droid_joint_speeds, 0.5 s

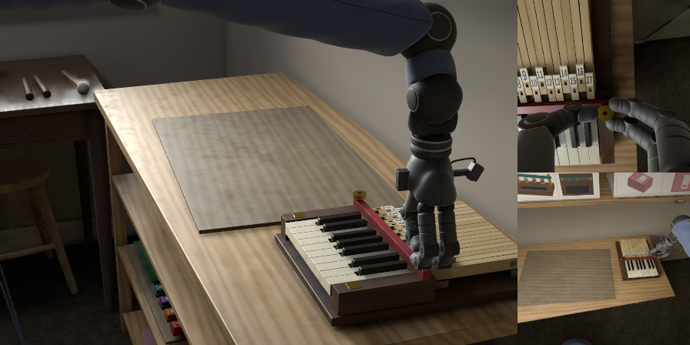R joints 109 55 -135 53 -71 26 -172, 806 -835 86, 0 0 -100, -18 -98 0, 12, tips 0 -19 158, 15 17 160, -15 14 159. Torso joints 678. Base. Camera 173 -1884 714, 30 88 -37, 94 -33 -1

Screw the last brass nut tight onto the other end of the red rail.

[-0.02, 0.00, 0.00, -0.01, 0.01, 0.00, 0.00, 1.00, 0.000, 0.000, 0.000, 0.000, 0.000, 0.000, 0.000, 0.000, 0.000, 0.000, 0.000, 0.000, 0.000]
